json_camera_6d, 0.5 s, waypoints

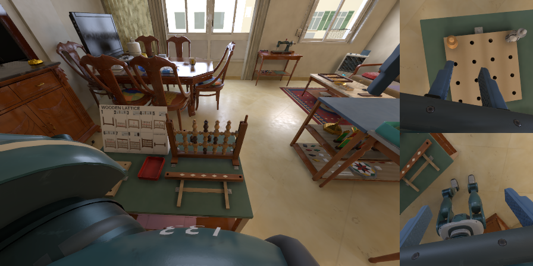R 306 -48 165, 0 76 65, 86 34 -39, 110. L -531 166 581, -40 59 70, 37 -60 71, 38. Base. Head 31 41. Camera 661, 0 -76 -65
{"right": {"position": [0.306, -0.048, 0.165], "rotation": [0.515, -0.557, 0.651, 0.857, 0.335, -0.391], "gripper": 0.110}, "left": {"position": [-0.531, 0.166, 0.581], "rotation": [-0.842, -0.540, -0.019, 0.367, -0.597, 0.713], "gripper": 0.038}, "base": [0.000, 0.000, 0.000], "head": [0.541, 0.707]}

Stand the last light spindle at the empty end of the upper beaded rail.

{"right": {"position": [0.306, -0.047, 0.165], "rotation": [0.515, -0.557, 0.651, 0.857, 0.335, -0.391], "gripper": 0.110}, "left": {"position": [-0.577, 0.232, 0.616], "rotation": [-0.897, -0.406, -0.177, 0.138, -0.636, 0.760], "gripper": 0.038}, "base": [0.000, 0.000, 0.000], "head": [0.540, 0.707]}
